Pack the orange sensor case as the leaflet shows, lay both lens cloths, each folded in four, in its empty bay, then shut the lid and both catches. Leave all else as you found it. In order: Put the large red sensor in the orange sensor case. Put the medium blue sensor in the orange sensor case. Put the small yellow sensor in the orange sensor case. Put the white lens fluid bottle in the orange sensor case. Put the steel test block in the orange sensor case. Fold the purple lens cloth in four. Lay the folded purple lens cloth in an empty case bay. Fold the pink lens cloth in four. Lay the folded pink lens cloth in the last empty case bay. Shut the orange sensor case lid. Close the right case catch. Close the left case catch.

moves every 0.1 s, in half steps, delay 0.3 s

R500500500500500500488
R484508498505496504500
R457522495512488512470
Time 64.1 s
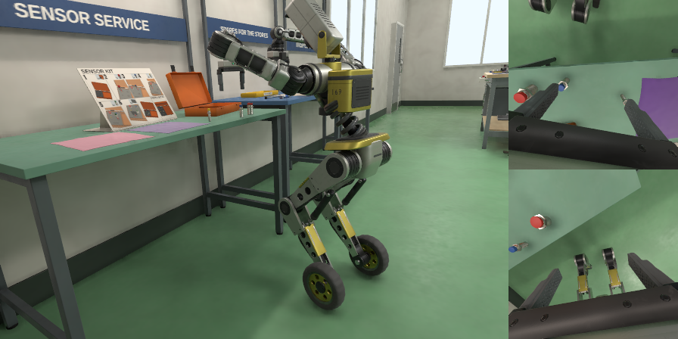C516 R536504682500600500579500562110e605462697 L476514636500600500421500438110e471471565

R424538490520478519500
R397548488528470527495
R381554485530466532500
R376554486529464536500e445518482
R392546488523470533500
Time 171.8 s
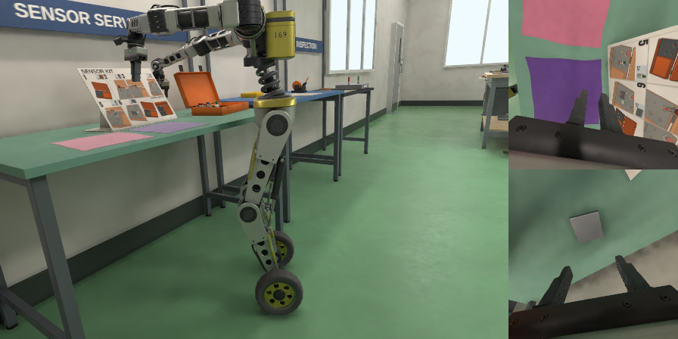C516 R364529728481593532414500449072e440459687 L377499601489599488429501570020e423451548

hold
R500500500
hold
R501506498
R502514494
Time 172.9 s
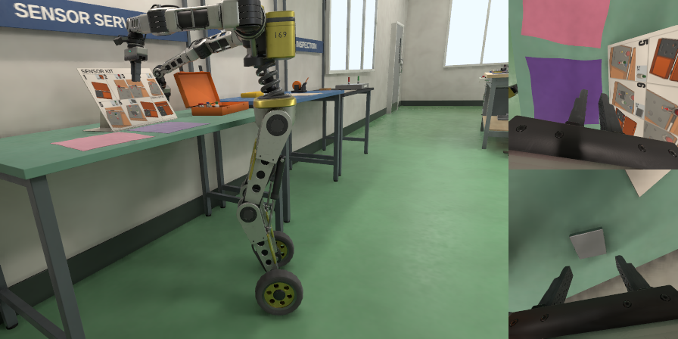C516 R365539725481593532414500449069e440462687 L377499601489599488429501570020e423451548

R502522494
R502516496
R500508500
R500502500
hold
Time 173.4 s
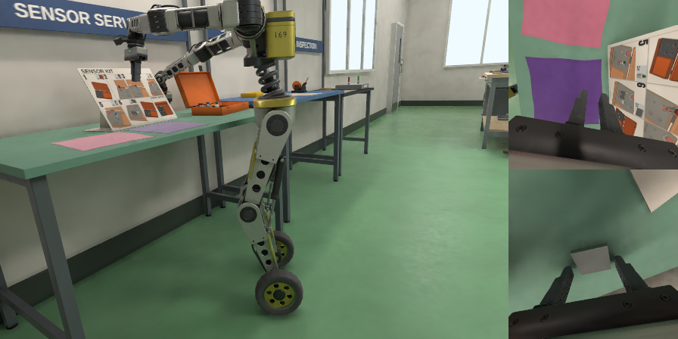C516 R367546723481593532414500449069e440466686 L377499601489599488429501570020e423451548

R500500500500500500494
hold
hold
hold
R500500500500500500460
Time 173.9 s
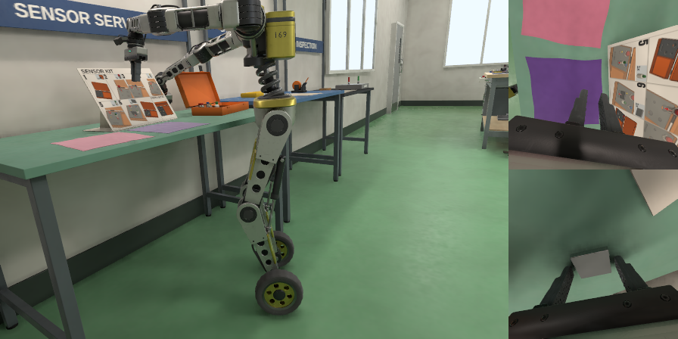C516 R367547723481593532414500449069e440467685 L377499601489599488429501570020e423451548

R500500500500500500460
R500500500500500500490
R500500500500500500490
R500500500500500500490
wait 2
R499494502
R499484502
R496468505
R492456508
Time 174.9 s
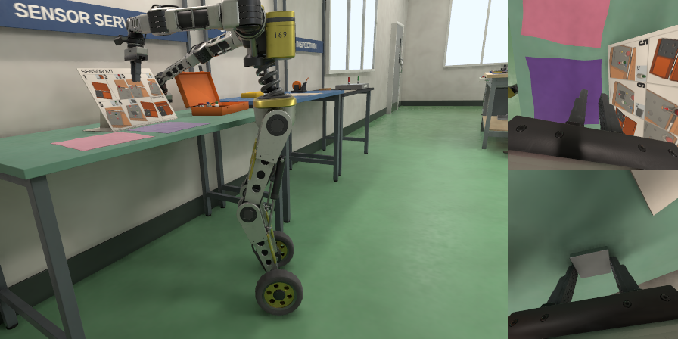C516 R367547723481593532414500449055e440467685 L377499601489599488429501570020e423451548

R489442511
R486428514
R484412517
R487400521
R492392518
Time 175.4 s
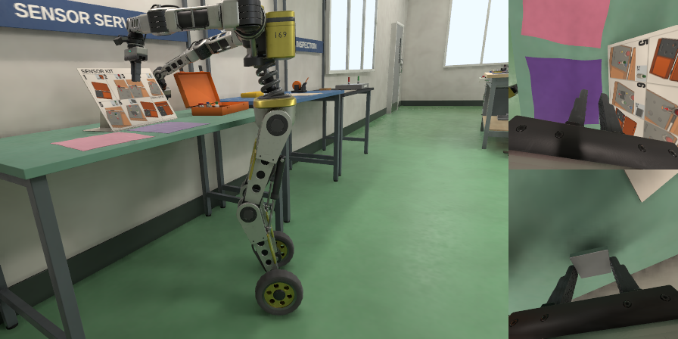C516 R365538725481593532414500449055e440462688 L377499601489599488429501570020e423451548

R500390511
R513392495
R526396478498502499500
R540404460496502498500
R548414446497502497500e556446543
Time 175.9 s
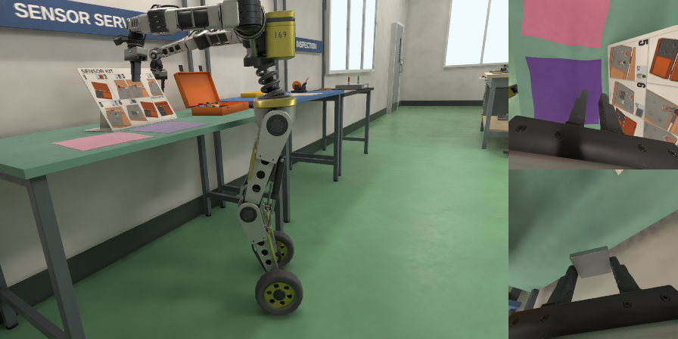C516 R363512729481593532414500449055e441449690 L377499601489599488429501570020e423451548

R554430433
R555444423498500499500
R561470415498498499500
R565498412499496497500
R563528416499496497500
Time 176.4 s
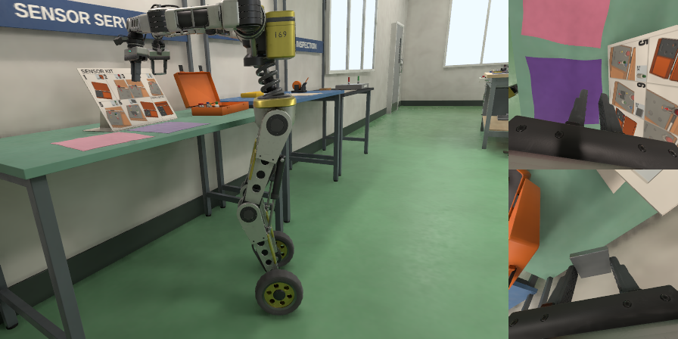C516 R373488718482593531413500450055e455432702 L377499601489599488429501570020e423451548

R562550424500496500500
R560570434500494500500
R559580442
R555586451500496500500e507538514
R553588457e501538509
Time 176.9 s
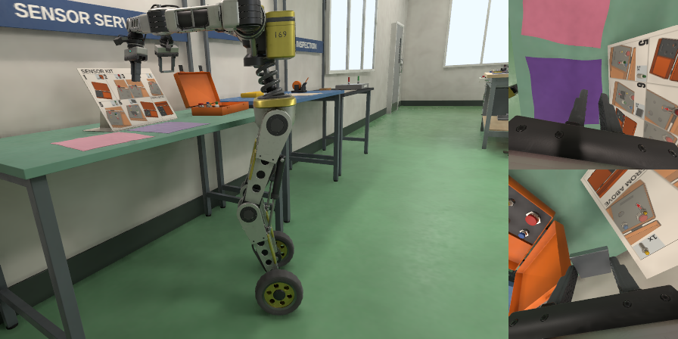C516 R389489696481593531415500447055e465430708 L377499601489599488429501570020e423451548

R551590465500496500500e502542510
R549586470e500542506
R542580476500498500500
R538572481
R533566483500498500500e496532500
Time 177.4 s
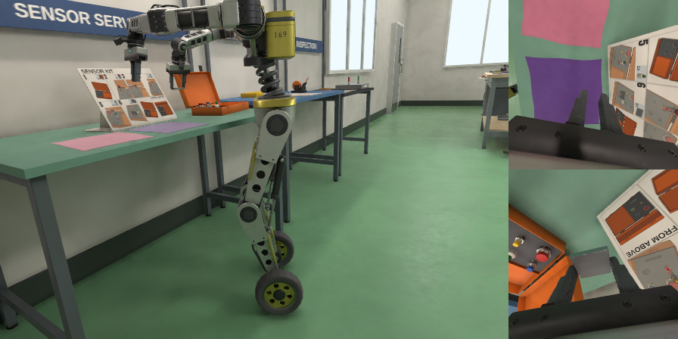C516 R404512683480593531417500444055e467440712 L377499601489599488429501570020e423451548

R529558488e499538502
R523552492e494528498
R520548493
R516544493
R512540496
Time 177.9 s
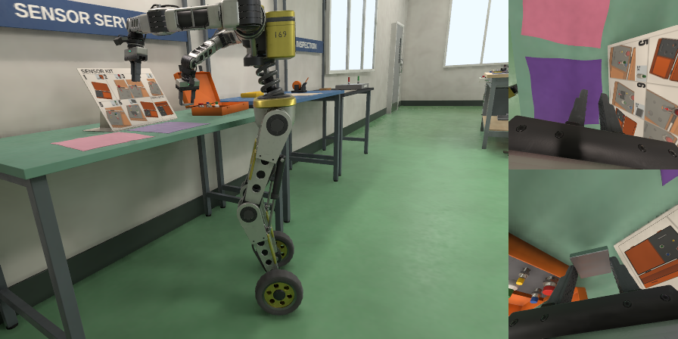C516 R414532678479593530418500443055e466449712 L377499601489599488429501570020e423451548

R509530499
R505520498
hold
hold
hold
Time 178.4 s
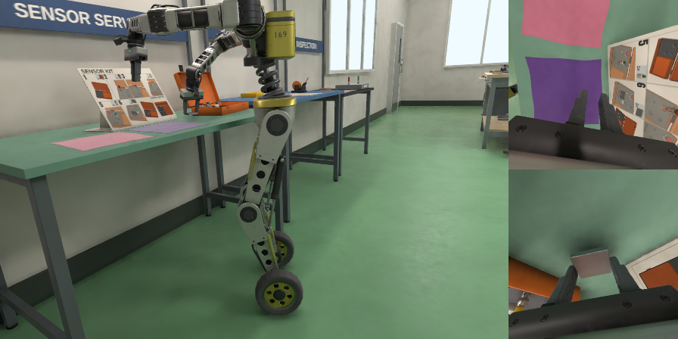C516 R418543677479593530418500443055e464454711 L377499601489599488429501570020e423451548

R502506501
R502514501
R500516500
R500510500
hold
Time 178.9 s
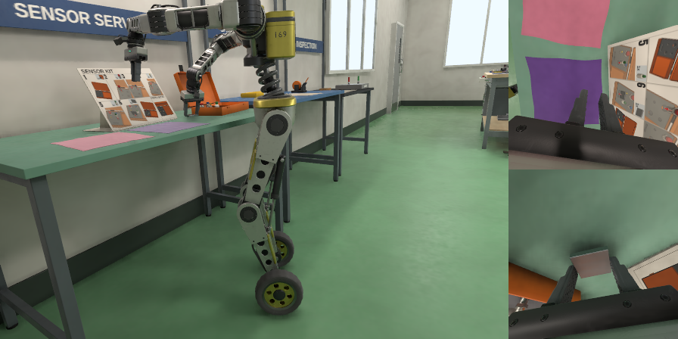C516 R418545677479593530418500443055e464455710 L377499601489599488429501570020e423451548

R500502500500500500512
hold
R500500500500500500500
hold
hold
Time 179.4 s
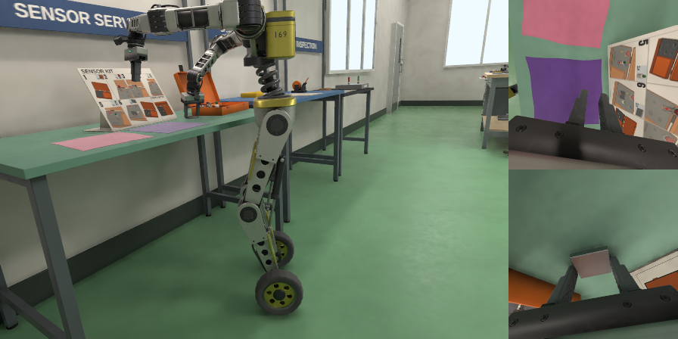C516 R418547677479593530418500443055e463456710 L377499601489599488429501570020e423451548

hold
R500500500502500501500
R501498498507500505500
R503498497513500510500
R503498497522500515500
R503496497527500518500
R502496494528500520500
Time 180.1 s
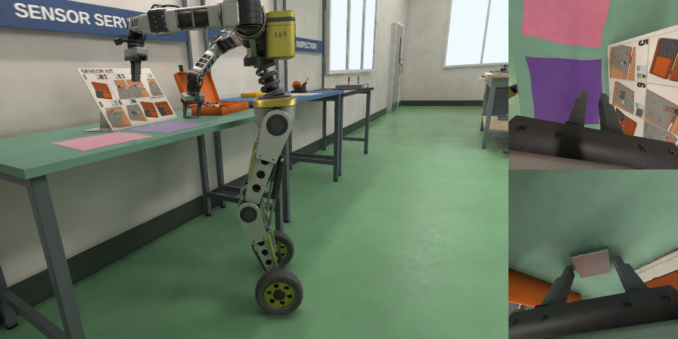C516 R418547677478592532418500443067e462456710 L377499601489599488429501570020e423451548

R502496494530500521500e469536470
R504498495530500521500
R504500495528500520500
R503500493528500520500
R505500493528500520500
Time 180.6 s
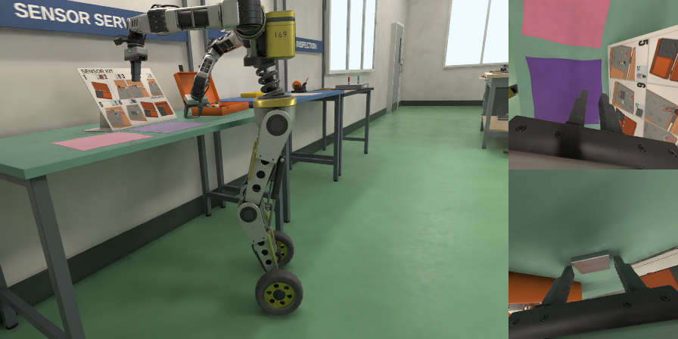C516 R419546676464577553418500443067e455462703 L377499601489599488429501570020e423451548

R504500495524500516500
R503500497517500511500
R501500498
hold
hold
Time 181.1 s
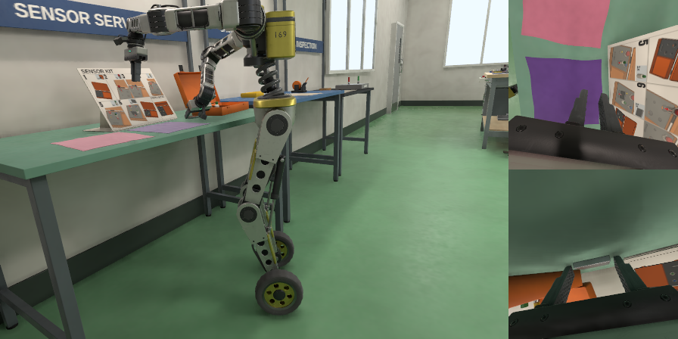C516 R420546674452554569418500443067e448473693 L377499601489599488429501570020e423451548

R500500500500500500497
hold
R500500500500500500460
R500500500500500500460
R500500500500500500490
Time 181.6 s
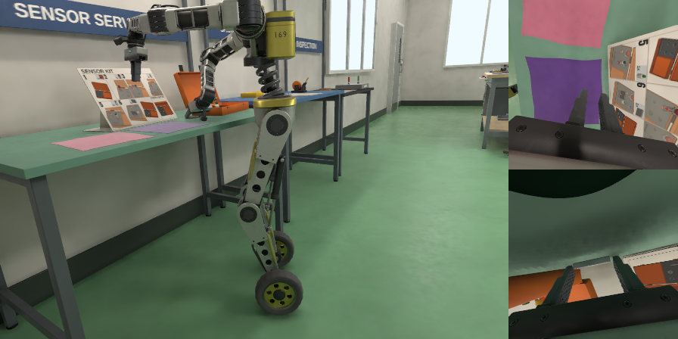C516 R420546674451550571418500443064e447474691 L377499601489599488429501570020e423451548

R500500500500500500490
R500500500500500500490
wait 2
R500474500
R499448502498500499500
R495426511490500492500
R494418526480502481500
R494426545464502466500
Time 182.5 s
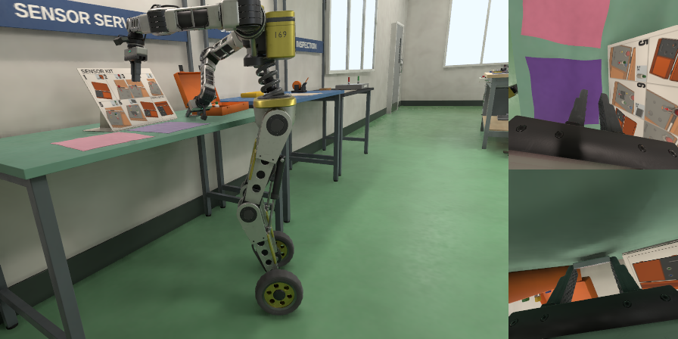C516 R420543674451550571418500443055e447473692 L377499601489599488429501570020e423451548

R500440556452498454500
R517448553443490450500
R536452543440482451500
R556458536442476452500
R575466533444472453500
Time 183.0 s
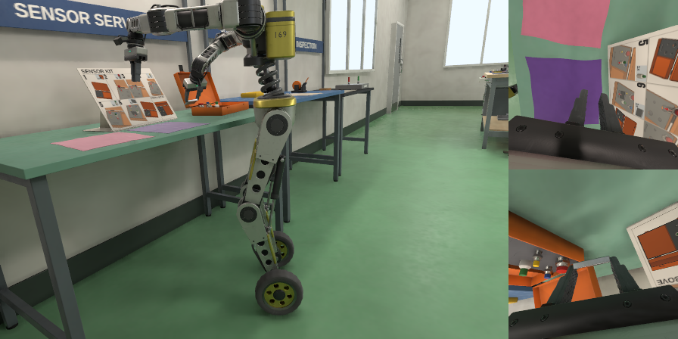C516 R420524684470581550419506442055e466453712 L377499601489599488429501570020e423451548

R592478534444470451500
R604490541450468447500
R607504555457464441500
R600518563464464442500
R568538550475476455500
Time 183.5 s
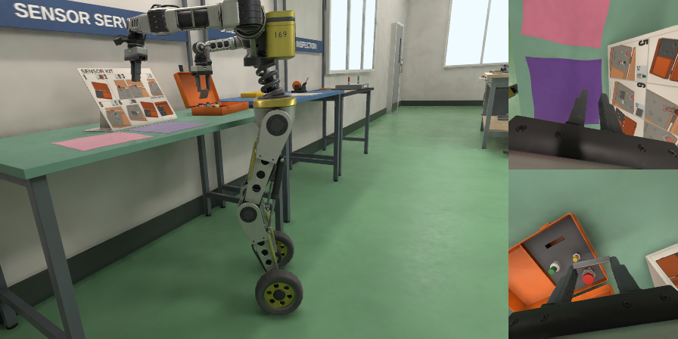C516 R438515694506600496437500422055e501452721 L377499601489599488429501570020e423451548

R535554530490486472500
R514550514
R505534504
R502518501
R502506501
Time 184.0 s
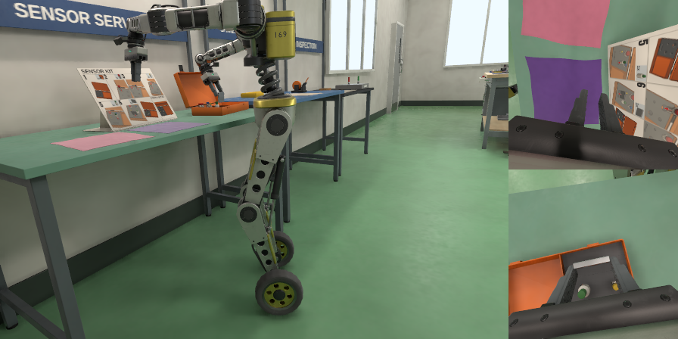C516 R456524705544587478456500410055e501452721 L377499601489599488429501570020e423451548

hold
hold
R500500500
R500506500498500499500
R499510502
R499510502
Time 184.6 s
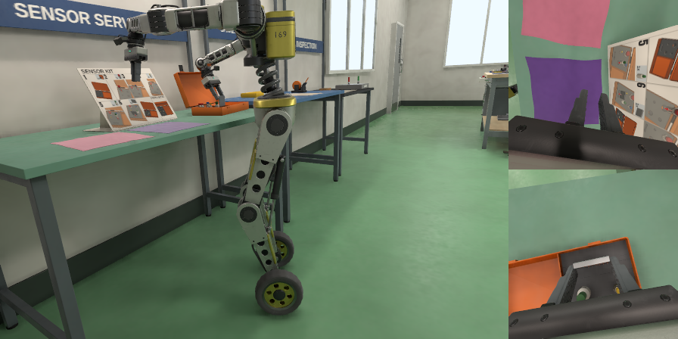C516 R456527705544587479456500410055e499453721 L377499601489599488429501570020e423451548

R500510500
R500510500
R500510500
R500510500
R500510500
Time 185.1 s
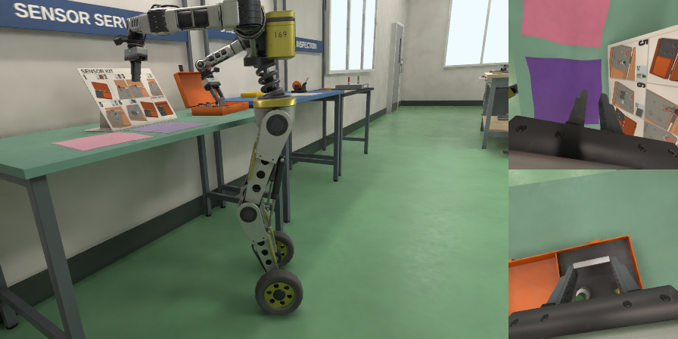C516 R456530706544587478456500410055e498453721 L377499601489599488429501570020e423451548

R500510500
R498510499
R500510500
R500510500
R500512500
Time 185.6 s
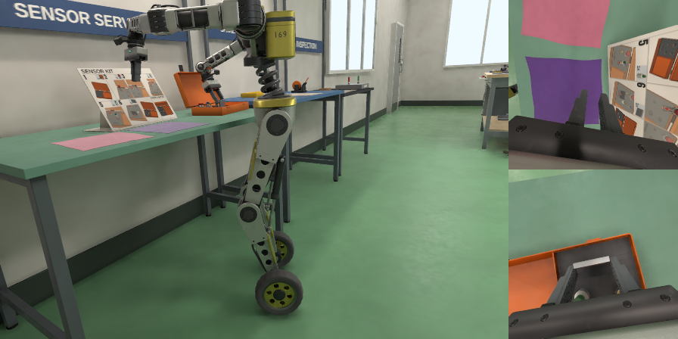C516 R456533706544587478456500410055e497453721 L377499601489599488429501570020e423451548

R500510500
R500510500
R500510500
R500510500
R500510500
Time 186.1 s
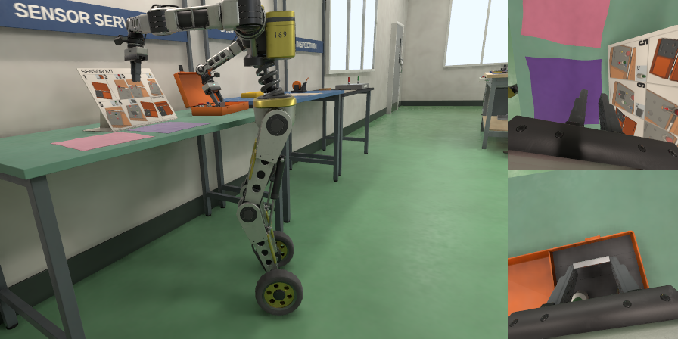C516 R456536706544587478456500410055e495453720 L377499601489599488429501570020e423451548

R498508499
R500500500500500500500
hold
hold
hold
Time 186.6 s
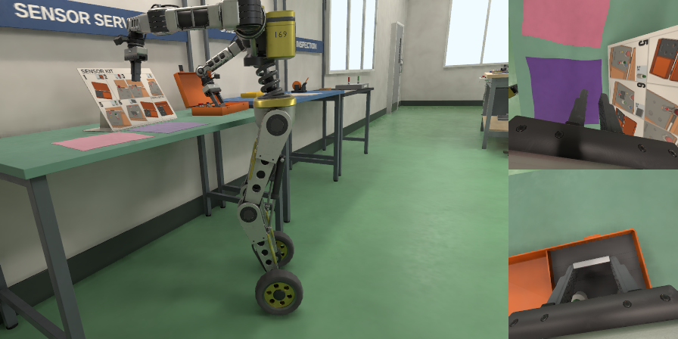C516 R456538706545587478456500410055e493453720 L377498601489599488429501570020e423451548

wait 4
R498498499
hold
R500498500500500500515
R497486501
R497470501
R495438502
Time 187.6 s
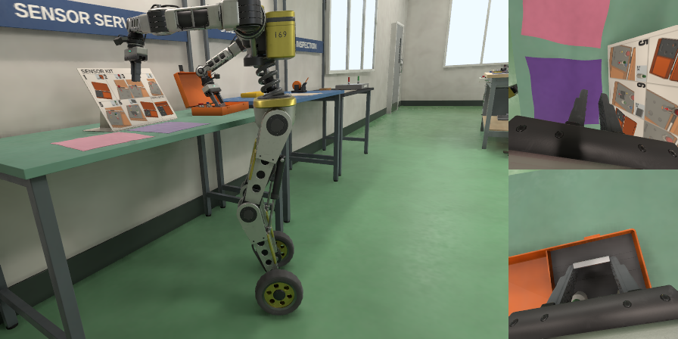C516 R456538706545587478456500410055e494454720 L377499601489599488429501570020e423451548

R489410500502498501493 L500500500500500500505
R478426480503488503500 L500502496
R466462456502476505484 L499504491500498500506
R450492432502464510500 L497506486501496498500
R438506414504456512490 L498508484501496498507
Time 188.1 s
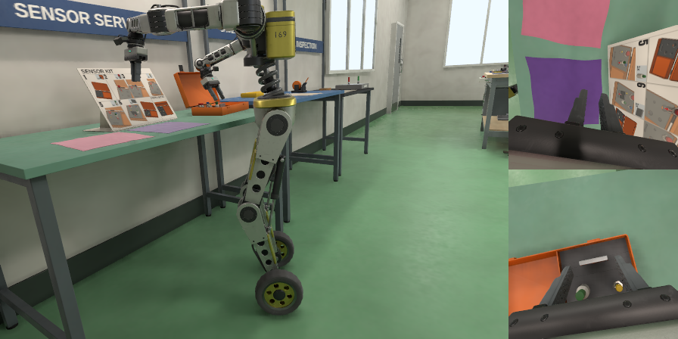C516 R455525706544587479457500410070e498452721 L377499601489599488429501570025e423451548

R435510406503454514500 L498510484503496499500
R434510403501454513497e403492473 L498510484502496501500
R434508403498454514500e402492466 L498510484502494501500
R434508403498452514500e405492457 L498512484501494498500
R437508402496454514500 L498512484501496498500
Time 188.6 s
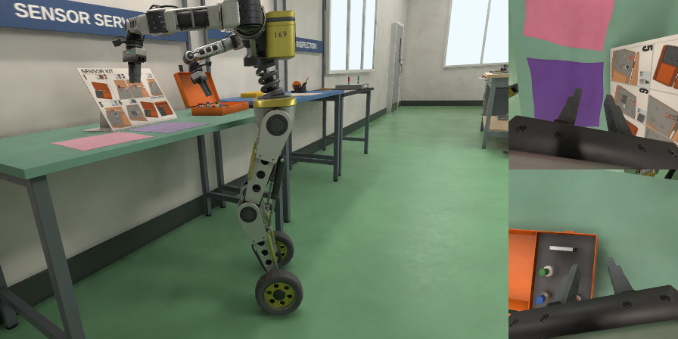C516 R443522690541591494484501401044e482452718 L376500598490599488427501568038e423452545

R437508402496454514500 L497510486501496498503
R447508418495462511500 L499510487
R464508442497474507500 L499508491501498498500
R480504470496486505500
hold
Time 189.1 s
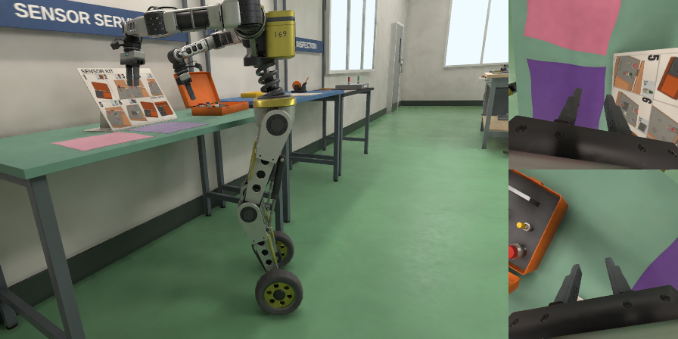C516 R423524661527596510532501405041e457450706 L376503593492599489424501565041e422454541

R500500500
hold
hold
B500500493
R500500500 B500500477
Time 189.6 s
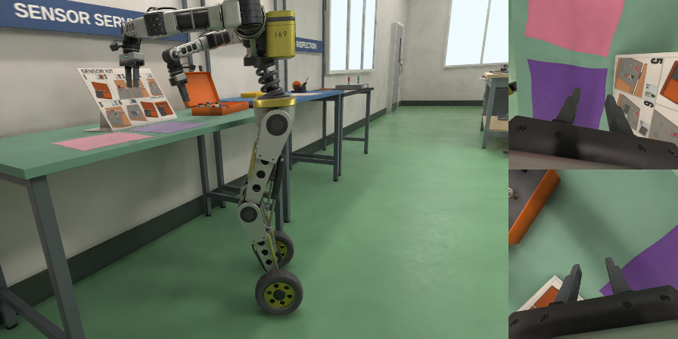C516 R418525653522597511544500410041e451451701 L375504592493599490423501564041e422455540

B500500459
R501500503 L501500503 B500500446
R501500503 L501500503 B500500438
R501500503 B500500437
B500500443
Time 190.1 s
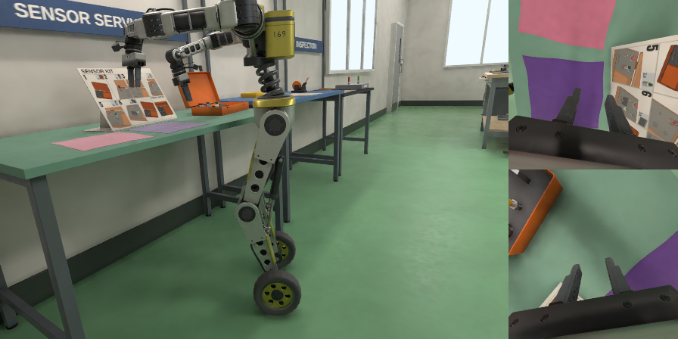C516 R422525659522597509538500407041e458451704 L376504600492599490427501569041e419454545

L500500500 B500500454
R499500497 B500500470
L499500497
R497500497
hold
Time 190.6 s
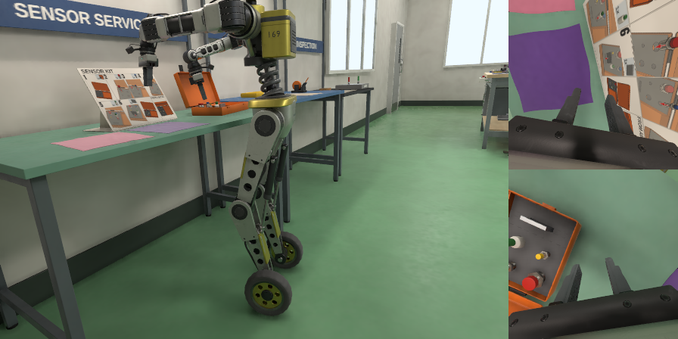C516 R439525677524597504517500402041e484451713 L381504629490599492444501583041e412454566

hold
L500500500
hold
hold
hold
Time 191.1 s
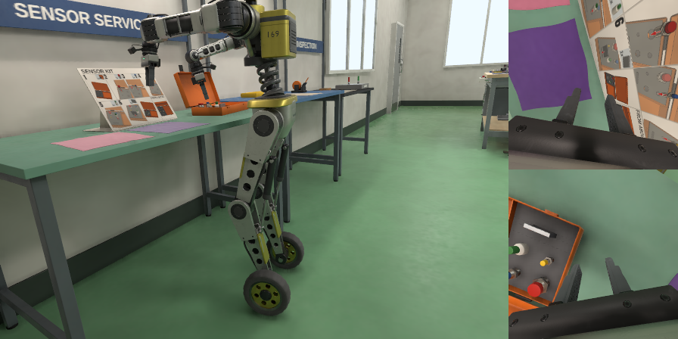C516 R441525678524597504515500401041e485451714 L382504632490599492445501584041e412454568

R480502485498488499500 L492512482501494498500
R457504469496476500500 L483526463503488497500
R434506449495466502500 L472540443504484495500
R424506438494458504500 L468548435504480495500
R418506431492456508500 L467548432504478495500
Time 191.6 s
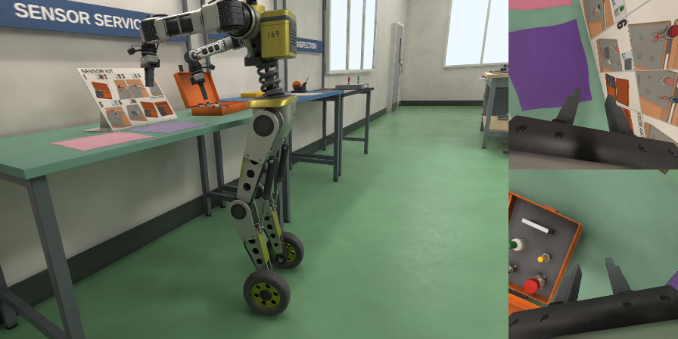C516 R438525676524597504521499402041e484451713 L381506629491599492443501582041e411455567

R417506429491456511500 L469548433506480496500
R418508427490458513500 L468546435506480496500
R416508426492460514500 L470544438504480495500
R416508426491460516500 L471542438504480495500
R420508428491462518500 L474542442506482496500
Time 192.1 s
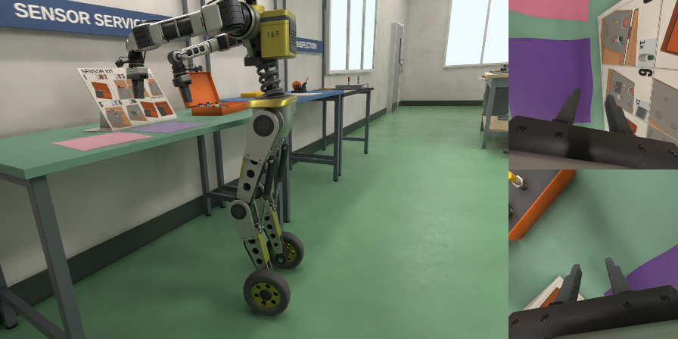C516 R417527659516599505557495418041e466454699 L372518612496600496429500571041e408462552

R435508443491470516500 L478534454505486498500
R456506460495480511500 L484522470503490499500
R477504482497490507500 L493510486
hold
hold
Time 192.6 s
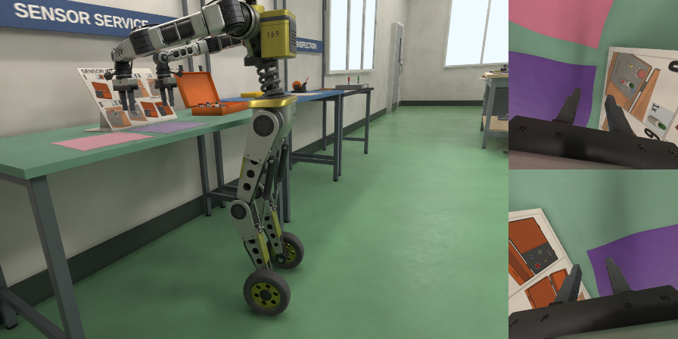C516 R397529641502600501580499441041e453458683 L365529597500600500419500558041e409468541

hold
R501518498499500497500 L503518497498500499500
R501540498 L506538496499498497500
R502562496499498497500 L510562496497498497500
R502570496497496497500 L513572495497498497500
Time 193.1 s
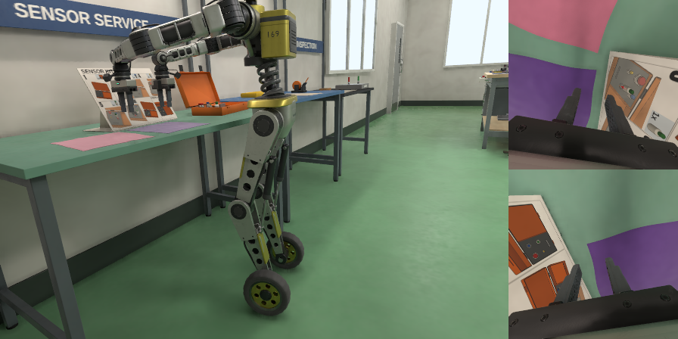C516 R395530640500600500582500443041e452459681 L365529596500600500418500557041e409468540

R501560498 L510562498
R500542500 L503540497
R501526498 L500524500
R500518500 L500518500
hold
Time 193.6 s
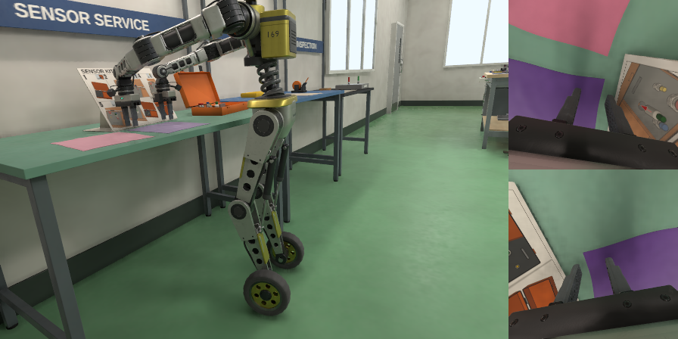C516 R395545639503600498583497444041e452467677 L367545595502600498417503556041e411475542

hold
R500500500 L500500500
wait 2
R500504500 L500504500
R497506501 L497508501
R497508501 L497512501
R497508503500500500489 L497514501500500500489
